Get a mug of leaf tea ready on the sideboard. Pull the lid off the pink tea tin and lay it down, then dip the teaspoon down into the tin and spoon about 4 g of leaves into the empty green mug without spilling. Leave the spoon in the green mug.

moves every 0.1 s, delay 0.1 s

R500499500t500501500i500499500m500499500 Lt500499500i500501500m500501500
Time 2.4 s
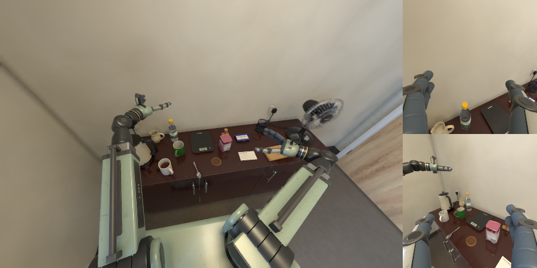C547 R577628357419514557558504581126t500425646i512574647m488574647e606618308 L442602405529518594595505470126t500575645i512426647m488426647e431597325

R499500502499500500500t500511500i500490500m500490500 L502502500500501500500t500489500i500511500m500511500
R498502504497500499500t500512504i500491503m500491503 L505506501499502500500t500487504i500510503m500510503
R495507509493500498500t500503500i500496500m500496500 L513514501498504501500t500497500i500504500m500504500
R493511514488500497500t500501499i500498499m500498499 L521524502497506501500t500499499i500503499m500503499
R490516519483500496500t500499497i500500498m500500498 L530534502497509501500t500502498i500501499m500501499
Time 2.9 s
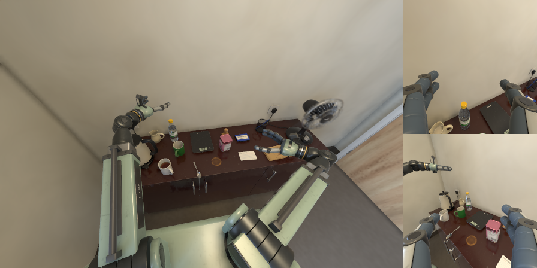C547 R577629359419518557558507581115t500434647i512566648m488566648e605618310 L444605405531519593594505467115t500566647i512434648m488434648e432599325

R488520524479500495500t500501499i500498499m500498499 L537542503496511501500t500499499i500502499m500502499
R487522527477501493500t500508501i500494501m500494501 L541547503496513502500t500496501i500503501m500503501
R486523528477502492500t500527503i500479503m500479503 L543550503496514502500t500477503i500517502m500517502
R486523529478503491500t500509501i500493501m500493501 L543550503496514502500t500498500i500500499m500500499
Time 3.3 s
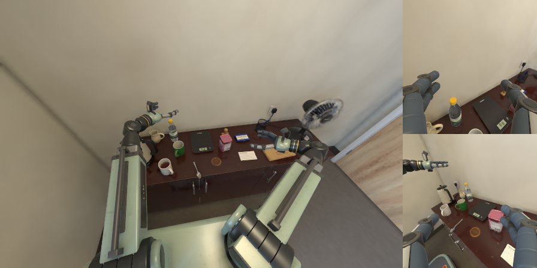C547 R573636366421534551559523577106t500438646i512562647m488562647e602615320 L456618406542523588590505456109t500564646i512438647m488438647e436608329

R486524528479503490500t500493498i500505498m500505498 L544550503496513502500t500489501i500509501m500509501
R486524529480503489500 L544550503496513502500t500510497i500492498m500492498
R485524529482503489500 L545550503496513501500
R485523529483504488500 L544550503497514501500t500509498
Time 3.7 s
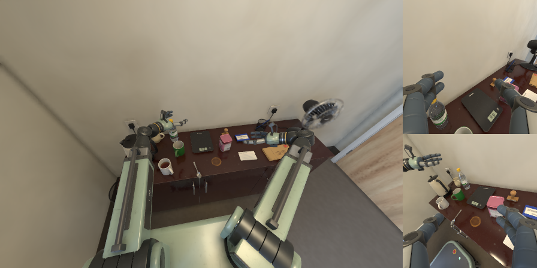C547 R569645375427554542564534569106t500438646i512561647m488561647e597613332 L471635406554528580582505443098t500557647i512443648m488443648e442619334

R485524528484505487500 L543550503497514501500
R485524528485505486500i500501500m500501500 L544550503498513501500
R485524528487505486500 L544550503498513501500
R485524529488505485500 L544550503498513500500
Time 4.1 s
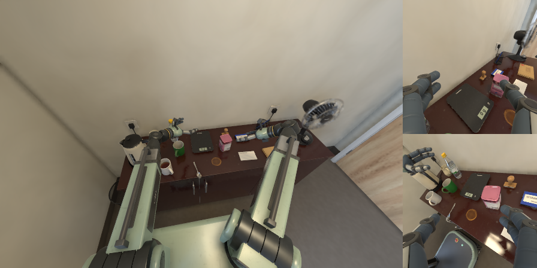C547 R564653385437570534572536559110t500436645i512563646m488563646e588612344 L486651407565530570572504431109t500564646i512438646m488438646e449631340

R485524529490505485500 L544550503498513500500
R484524528491505484500 L544551503498512500500
R484524528493505484500 L544550503498512500500
R484524528494505483500 L544550503499512500500
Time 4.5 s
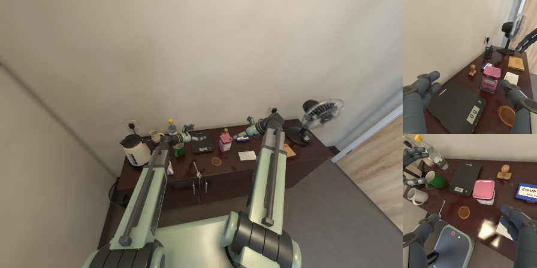C547 R561661393450582528580531552111t500436645i512564646m488564646e581612353 L499666407573531561563502423109t500564646i512438646m488438646e454641346

R484524528496505483500 L544550503499512500500
R484524528497505483500 L545551503499512499500
R484525527499505484500 L544551503499511499500
R485524526500505485500 L542548503499511499500
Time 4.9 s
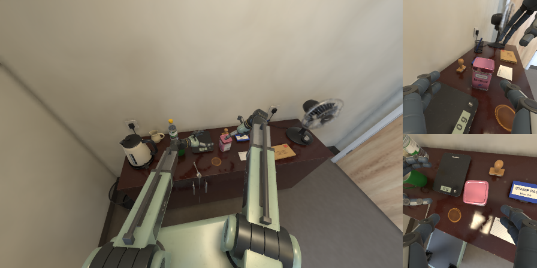C547 R556670403470592525588517545111t500436645i512564646m488564646e566615365 L515685408581532549551501414109t500564646i512438646m488438646e465659356

R486521524501504486500 L538543503500510499500
R489517519501503489500 L531535502500508499500
R492512514501502492500 L523525501500505500500
R495507508501501495500 L514515500500503500500
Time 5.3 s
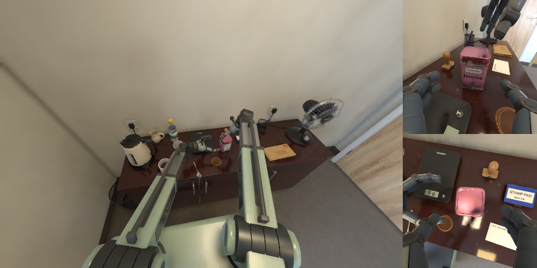C547 R552678411485595526591503541111t500436645i512564646m488564646e556619370 L527699409586531540542500409109t500564646i512438646m488438646e472670362

hold
hold
L500500500
hold
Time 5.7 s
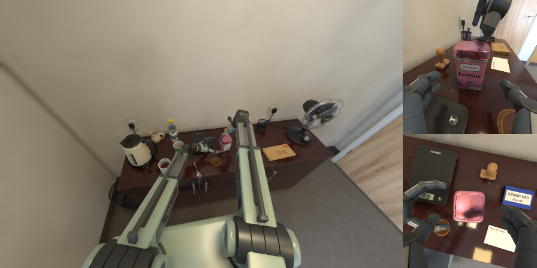C547 R551679412488596527592500540111t500436645i512564646m488564646e555620371 L530702409587531538540500408109t500564646i512438646m488438646e473672363

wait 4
L499498500
hold
hold
hold
R499503501t500506500i500494500m500494500 L505501502t500494500i500505500m500505500
R498507503 L512504505
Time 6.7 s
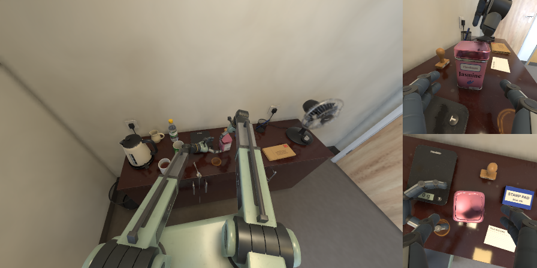C547 R551679412488596527592500540111t500436645i512563646m488563646e555620371 L530701409587531538540500408109t500564646i512438646m488438646e473672363

R497514506500499500500i500494500m500494500 L520508510500499500500i500505500m500505500
R497520507i500494500m500494500 L526511513i500506500m500506500
R496523507t500501500i500494500m500494500 L529511515t500498500i500506500m500506500
R496522507t500502500i500494500m500494500 L530510514t500498500i500506500m500506500
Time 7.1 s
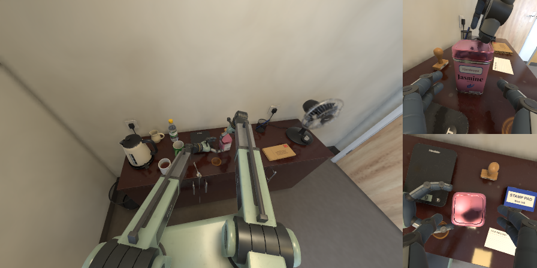C547 R551683414488596527591500541098t500441645i512557646m488557646e554623373 L535704411587531539541500409098t500559646i512444646m488444646e478674365

R497519506t500503500i500494500m500494500 L526508512t500497500i500506500m500506500
R498514504t500504500i500494500m500494500 L521507509t500497500i500506500m500506500
R499509502t500504500i500494500m500494500 L512504506t500496500i500506500m500506500
Rt500504500i500494500m500494500 Lt500496500i500506500m500506500
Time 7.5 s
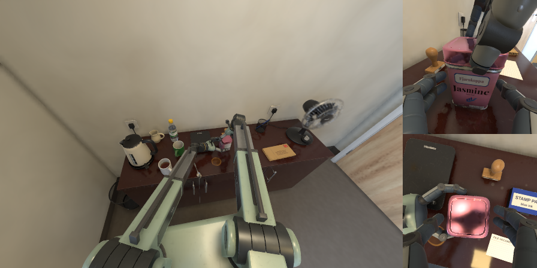C547 R550690416488596527591500541087t500445645i512549646m488549646e554629375 L545707416587531539541500409087t500555646i512452646m488452646e486678370

Rt500504500i500494500m500494500 Lt500496500i500506500m500506500
Rt500505500i500499500m500494500 Lt500495500i500505500m500505500
Rt500500501m500494500 Lt500495500i500505500m500505500
Rt500502500i500498500m500499500 Lt500495500i500505500m500505500
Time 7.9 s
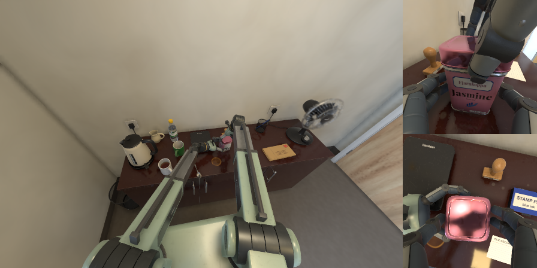C547 R550691416488596527591500541080t500448645i512546646m488543646e554630375 L546708416587531539541500409076t500550646i512458646m488458646e487678370

Rt500519499i500485499m500487499 Lt500501500i500505500m500505500
Rt500537494i500473496m500475496 Lt500501500i500505500m500500501
Rt500548488i500464493m500465492 Lt500490500i500505500m500506500
Lt500471496i500517497m500518497
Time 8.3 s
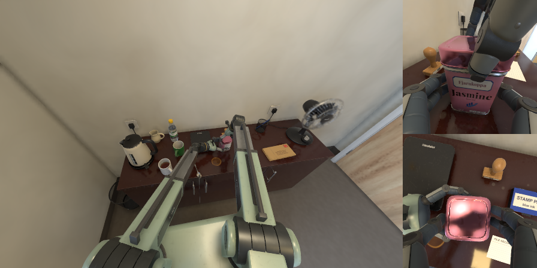C547 R550691416488596527591500541076t500450645i512544646m488542646e554630375 L545708416587531539541500409072t500551646i512462646m488461647e487678370

Rt500547487i500462491m500463491 Lt500456489i500528493m500530492
Lt500454486i500533491m500534490
Lt500453486i500535490m500536490
hold
Lt500454486
hold
R500497500
R500495500
R500492500
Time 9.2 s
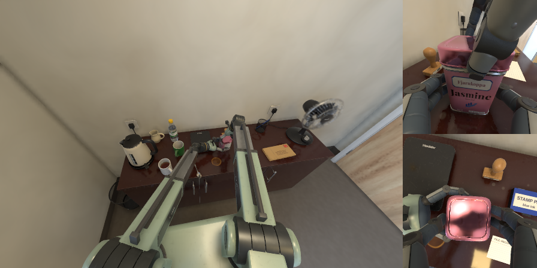C547 R550691416488596527591500541075t500451645i512544646m488542646e554629375 L546707416587531539541501409067t500546645i512462646m488462647e487678370

R500489499
R500486499
R500484499
R500483499
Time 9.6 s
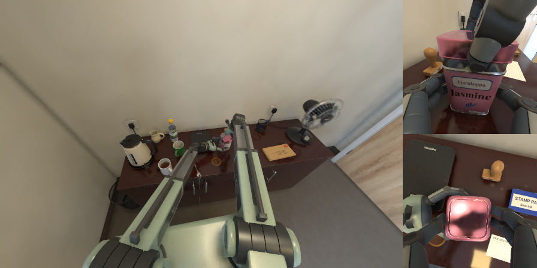C547 R550687416488596527591500541075t500451645i512544646m488542646e554627375 L545707416587531539541500409067t500546645i512462646m488462647e487678370

R500483500
R499479500
R499477500
R499478500
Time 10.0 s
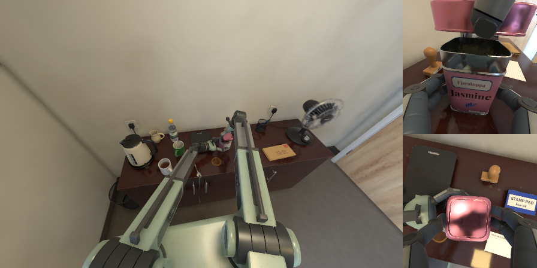C547 R550681416488596527591500541075t500451645i512544646m488542646e554622375 L545708416587531539541500409067t500546645i512462646m488462647e487678370

R499483499
R500489499
hold
R500497500
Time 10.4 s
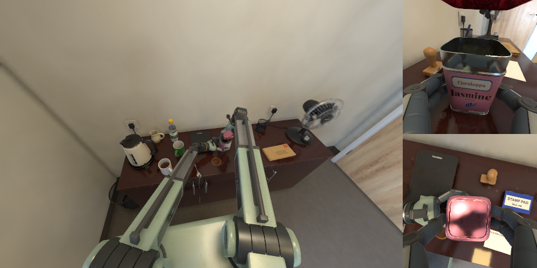C547 R550677416488596527591500541075t500451645i512544646m488542646e554618375 L545708416587531539541500409067t500546645i512462646m488462647e487678370

hold
hold
R500498495 Lt500475496i500519497m500519497
R500497490500502500500 Lt500501500i500501500m500501500
R502495480499504500500 Lt500502500i500498500m500498500
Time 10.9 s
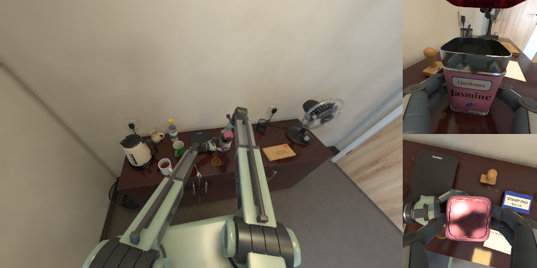C547 R550677415488596527591500541075t500451645i512544646m488542646e554618374 L545708416587531539541500409069t500547645i512462646m488461647e487678370

R503495472499506499500 Lt500504500i500496500m500496500
R503495466498508499500 Lt500509500i500486500m500487500
R503497462498509500500 L499498499t500515500i500480500m500481500
R503501461498510500500 L496497498t500509500i500485500m500486500
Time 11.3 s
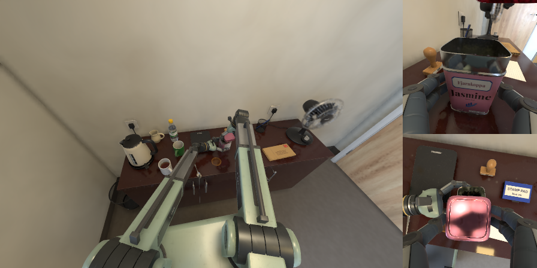C547 R551676405490596526594500533075t500451645i512544646m488542646e553617364 L545707416587531539541500409090t500556645i512450647m488450647e487678370

R503505461498511500500 L491496496t500502500i500493499
R503511462498512499500 L483493492
R502515464498513499500 L475490488
R501520467498514499500 L466486485504500502500
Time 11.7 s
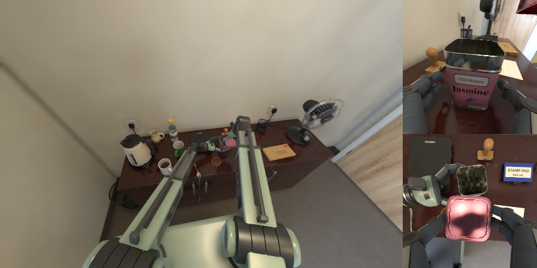C547 R552679393494597525598501521075t500451645i512544646m488542646e552619353 L541706414587531539541500409099t500559645i512443646m488443647e483676368

R500524471498514500500 L459483483509500504500
R500530476498514500500 L455479481517501507500
R499533481498514500500 L452477481524501511500i500500501
R498536487498513499500 L451474482531502514500
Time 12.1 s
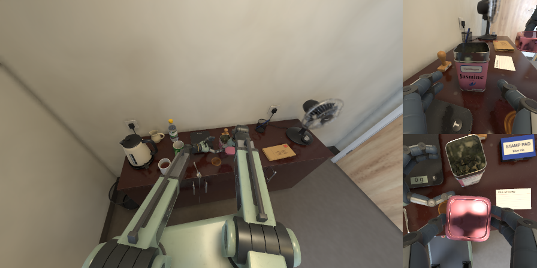C547 R552688384498597524600501505075t500451645i512544646m488542646e550626345 L527700409585530543540517410099t500558645i512443646m488443647e472671360

R497537493499512499500 L450473483535502516500
R497538498499510499500 L449472483538502517500
R497537502500509500500 L449472483539502518500
R498535504500506500500 L449472483539502518500
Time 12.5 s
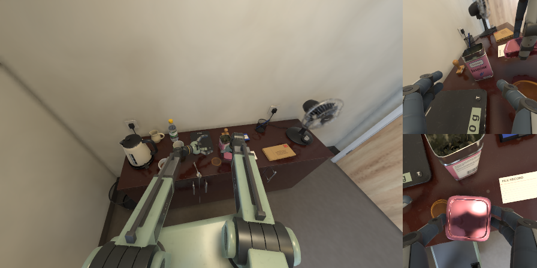C547 R551700383502597523600500492075t500451645i512544646m488542646e547635345 L511691404581525553531558425099t500558645i512443647m488443647e460665349

R498532504500504500500 L449472483539503519500
R499528503 L448472483539503518500
R499524501 L448472484540502518500
R500518500500501500500 L448473484540502518500
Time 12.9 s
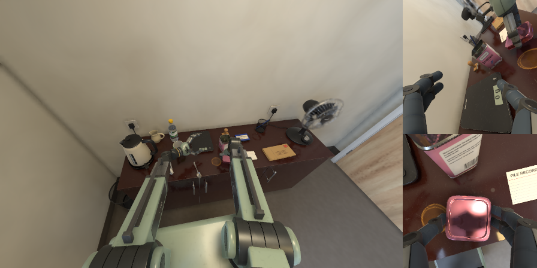C547 R551710384503597522599500489075t500451645i512544646m488542646e547643346 L494682399579516560515589457099t500558645i512443647m488443647e447661340

R500513499 L450473484539502518500
R500508500 L453474485536502517500
R500505500 L458477487532502515500
L468482490525502511500
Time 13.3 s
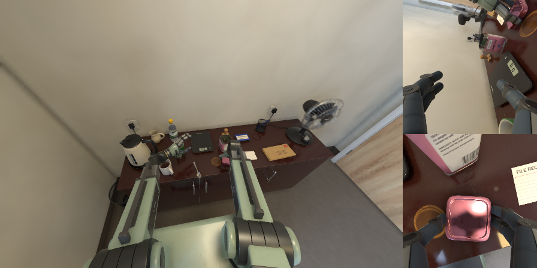C547 R551714384503597522599500488075t500451645i512544646m488542646e547646347 L478673394578505562496600497099t500558645i512443647m488443647e435660334

L477488493518501508500
L487493496
L494496498505500502500
hold
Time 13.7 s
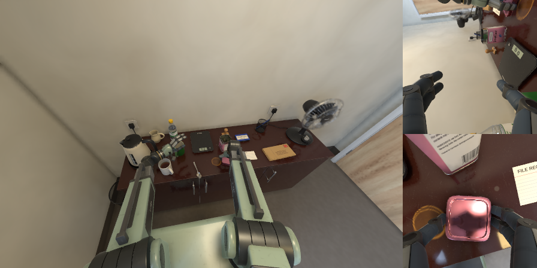C547 R551714384503597522599500488075t500451645i512544646m488542646e547647347 L472670392578500562489599513099t500558645i512443647m488443647e430659333

L500499500
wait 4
L501500500
hold
hold
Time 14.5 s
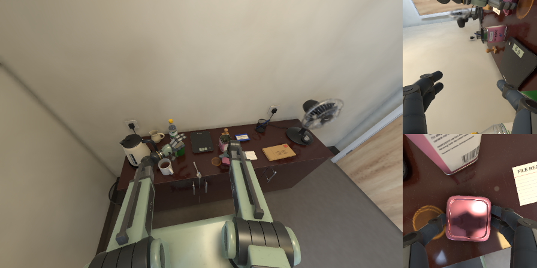C547 R551714384503597522599500488075t500451645i512544646m488542646e547647347 L472670392578500562489599514099t500558645i512443647m488443647e430660333

hold
Rt500536493i500470495m500471494 Lt500494501i500505500m500505500
Rt500513500i500490500m500490500 Lt500488501i500511500m500511500
Rt500499500i500501500m500501500 Lt500488500i500511500m500511500
Rt500497500i500503500m500503500 Li500511500m500511500
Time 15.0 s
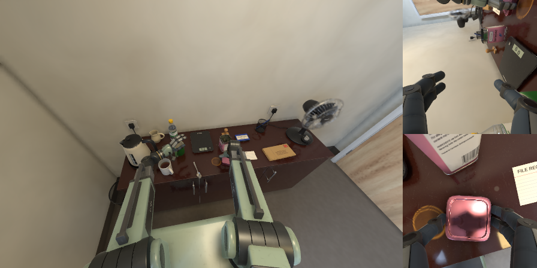C547 R551714384503597522599500488077t500450645i512545646m488543647e547647347 L472670392578500562489599514081t500549646i512451647m488451647e431660333

Rt500495500i500505500m500505500 Li500511500m500511500
Rt500494500i500508500m500511500 Lt500497500i500511500m500511500
Rt500496500m500509500 Lt500495500i500512500m500512500
Rt500500501i500504500m500505500 Lt500492500i500505500m500506500
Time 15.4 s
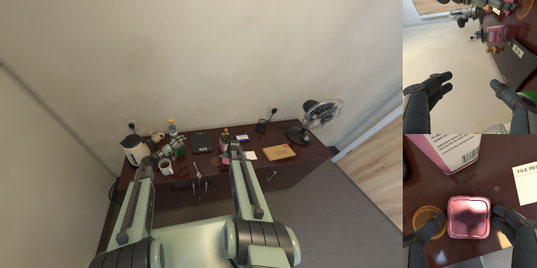C547 R551714384503597522599500488091t500444645i512552646m488552647e547647347 L472670392578500562489599514064t500544646i512464647m488463647e431660333

Ri500501500 Lt500489500i500505500m500505500
Lt500496500i500501500m500501500
Rt500501500 Lt500494499i500508499m500508499
Lt500495500i500503500m500503500
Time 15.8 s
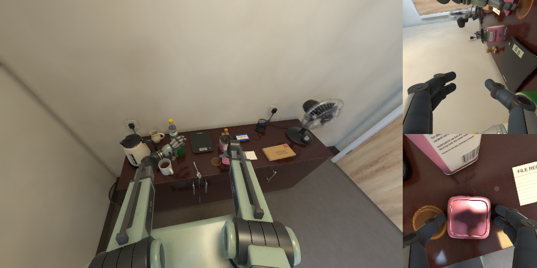C547 R551714384503597522599500488091t500445646i512554646m488553647e547647347 L472670392578500562489599514051t500536645i512468647m488468647e431660333

Lt500491499i500506499m500506499
Lt500481496i500513497m500513497
Lt500499500i500499500m500499500
hold
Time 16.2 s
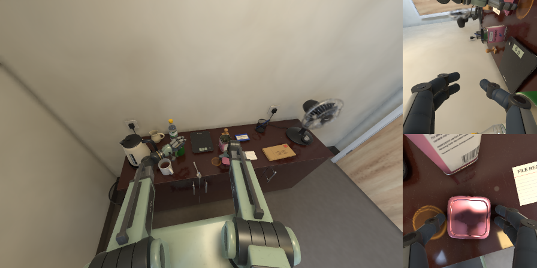C547 R551714384503597522599500488091t500446646i512554646m488553647e547647347 L472670392578500562489599514027t500522643i512478645m488478645e431660333

R499498500 Lt500509502
hold
R500496500
R500489500
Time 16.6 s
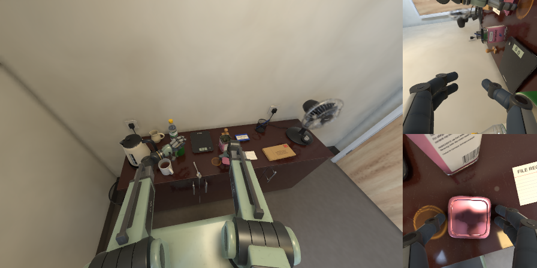C547 R551714384503597522599500488091t500446646i512554646m488553647e547646347 L472670392578500562489599514043t500531645i512471647m488471647e431660333

R500481500
R500477500
R500478500
R500485500
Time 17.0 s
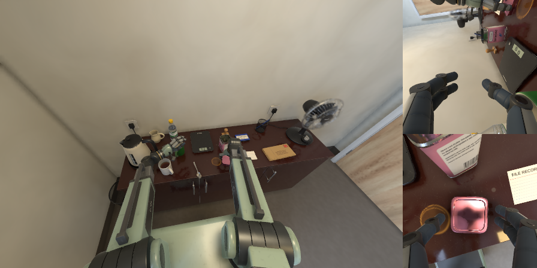C547 R551708384503597522599500488091t500446646i512554646m488553647e547641346 L472670392578500562489599514043t500531645i512470647m488471647e431660333

hold
R500496500
hold
hold
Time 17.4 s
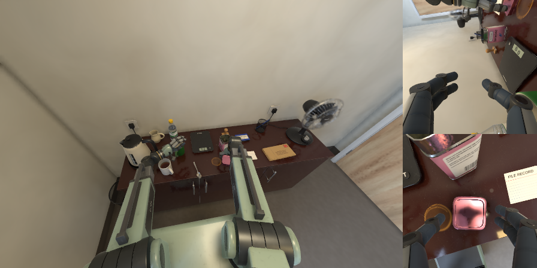C547 R551706384503597522599500488091t500446646i512554646m488553647e547640346 L472670392578500562489599514043t500531645i512470647m488471647e431660333

hold
R498500499500496499500t500511500i500487500m500488500
R495500498499491498500
R490499497498483497500t500510500i500488500m500488500
R486499496497475496500t500506500i500488500m500488500
